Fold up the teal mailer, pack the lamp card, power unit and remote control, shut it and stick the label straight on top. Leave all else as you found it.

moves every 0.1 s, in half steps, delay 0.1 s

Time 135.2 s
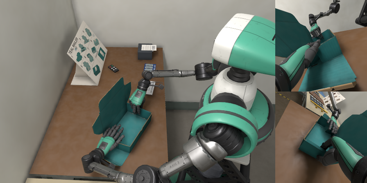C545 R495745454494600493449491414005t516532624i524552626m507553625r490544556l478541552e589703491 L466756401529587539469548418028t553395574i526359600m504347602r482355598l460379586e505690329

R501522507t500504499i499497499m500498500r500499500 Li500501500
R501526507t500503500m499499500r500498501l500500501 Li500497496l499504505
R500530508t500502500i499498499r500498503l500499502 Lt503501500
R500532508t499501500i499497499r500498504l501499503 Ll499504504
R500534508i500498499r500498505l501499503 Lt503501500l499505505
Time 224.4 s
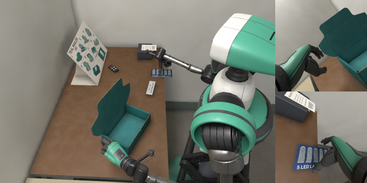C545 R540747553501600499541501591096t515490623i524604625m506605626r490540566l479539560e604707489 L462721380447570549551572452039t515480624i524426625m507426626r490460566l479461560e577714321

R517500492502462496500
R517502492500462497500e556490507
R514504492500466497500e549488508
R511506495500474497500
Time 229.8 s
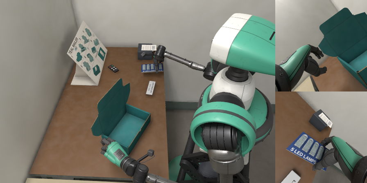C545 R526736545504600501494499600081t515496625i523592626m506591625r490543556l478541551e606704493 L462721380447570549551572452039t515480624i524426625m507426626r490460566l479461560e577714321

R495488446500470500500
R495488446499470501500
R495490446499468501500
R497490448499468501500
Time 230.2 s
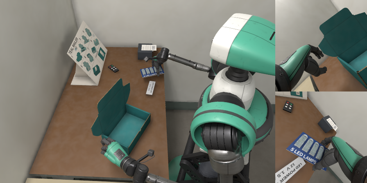C545 R525734534504600502472500596081t515496625i523592626m506591625r490543556l478541551e613704492 L462721380447570549551572452039t515480624i524426625m507426626r490460566l479461560e577714321

R495488446500470500500
R495488446499470501500
R494488445497468500500
R496488443499468501500
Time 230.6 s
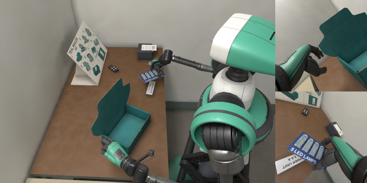C545 R524732523503600502452500588081t515496625i523592626m506591625r490543556l478541551e618704492 L462721380447570549551572452039t515480624i524426625m507426626r490460566l479461560e577714321

R493488440499466501500
R491490436500466500500e514492506
R489488433500468500500e507492507
R487490432499472501500
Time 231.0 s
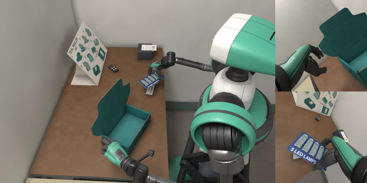C545 R522730510502600503433500574081t515496625i523592626m506591625r490543556l478541551e621703492 L462721380447570549551572452039t515480624i524426625m507426626r490460566l479461560e577714321

R486490433499476501500
R483492433499480501500
R480492433500482500500
R476494429499484499500
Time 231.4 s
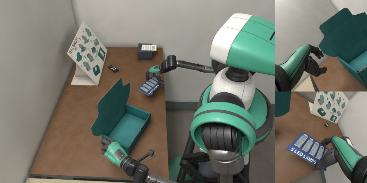C545 R518728496502600503422499563081t515496625i523592626m506591625r490543556l478541551e618704491 L462721380447570549551572452039t515480624i524426625m507426626r490460566l479461560e577714321

R472494422497486500500
R469494416499486501500
R468494414499486501500
R466494416500488500500
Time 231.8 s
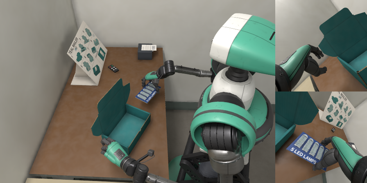C545 R512727480501600502416500554081t515496625i523592626m506591625r490543556l478541551e610708488 L462721380447570549551572452039t515480624i524426625m507426626r490460566l479461560e577714321

R465494417500490500500
R464496419499492501500
R462498420499494501500
R461500424500496500500t499516502i500494500
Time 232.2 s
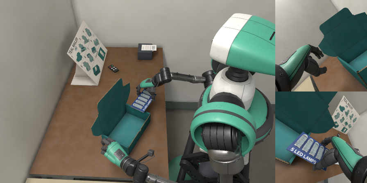C545 R504727463501600502413500549081t515496625i523592626m506591625r490543556l478541551e598712481 L462721380447570549551572452039t515480624i524426625m507426626r490460566l479461560e577714321

R459498426
R459498428e441504462
R459500431
R459500431
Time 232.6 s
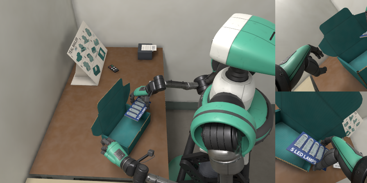C545 R496727448501600503413500549081t515496625i523592626m506591625r490543556l478541551e585713472 L462721380447570549551572452039t515480624i524426625m507426626r490460566l479461560e577714321

R460500430
R460500430
R460500430
R459500431
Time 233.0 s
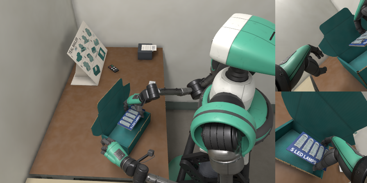C545 R487727434502600503413500549081t515495625i523592626m506591625r490543556l478541551e575712462 L462721380447570549551572452039t515480624i524426625m507426626r490460566l479461560e577714321

R463500436
R477498458
R492498483
hold
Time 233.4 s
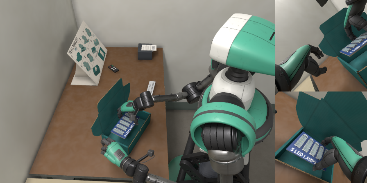C545 R482727425501600503413500549081t515495625i523592626m506591625r490543556l478541551e569710456 L461721380447570549551572452039t515480624i524426625m507426626r490460566l479461560e577714321

Rt501517502i500495501m500488500
hold
hold
R494526503500498500500
